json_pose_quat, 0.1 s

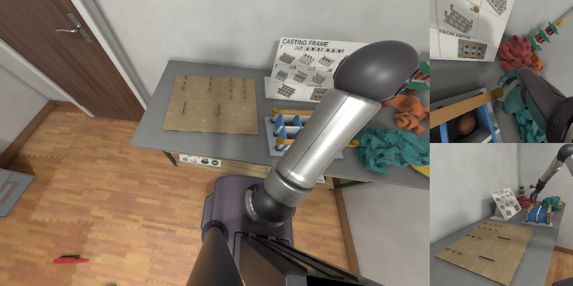R 531 -387 120, -2 1 -100, 76 -65 -2, 35, tips 15 22 124, 24 72 125, 6 72 125, -10 41 63, -21 40 57. Base. Camera 4 161 671, 44 6 -90, 14 -99 0
{"arm": {"position": [0.531, -0.387, 0.120], "rotation": [0.007, -0.907, -0.420, 0.008], "gripper": 0.035, "thumb": [0.015, 0.022, 0.124], "index": [0.024, 0.072, 0.125], "middle": [0.006, 0.072, 0.125], "ring": [-0.010, 0.041, 0.063], "little": [-0.021, 0.040, 0.057]}, "base": [0.000, 0.000, 0.000]}

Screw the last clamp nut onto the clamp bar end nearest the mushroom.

{"arm": {"position": [0.533, -0.389, 0.123], "rotation": [0.001, -0.766, -0.643, 0.002], "gripper": 0.025, "thumb": [0.015, 0.027, 0.124], "index": [0.024, 0.066, 0.125], "middle": [0.006, 0.067, 0.125], "ring": [-0.010, 0.040, 0.066], "little": [-0.022, 0.039, 0.058]}}
